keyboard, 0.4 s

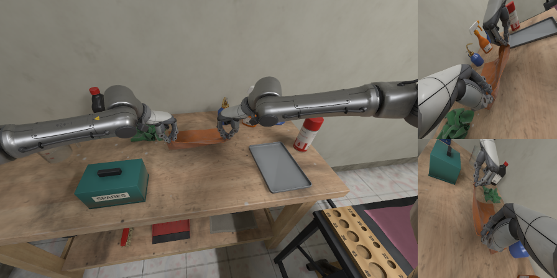R 73 440 504, 2 100 5, -89 0 46, 0, tips 18 45 133, 25 58 135, 7 58 134, -11 47 60. L -154 442 481, 1 100 1, -69 2 -72, 0, tips 18 -49 132, 26 -61 136, 7 -56 132, -11 -47 60. Base. Head -8 42. Camera 735, 0 67 74, 100 0 0

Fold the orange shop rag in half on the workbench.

R> d8 r27 s18 k1 e1 L> d4 r26 s22 j1 thumb 0 -1 -1 middle 0 1 0
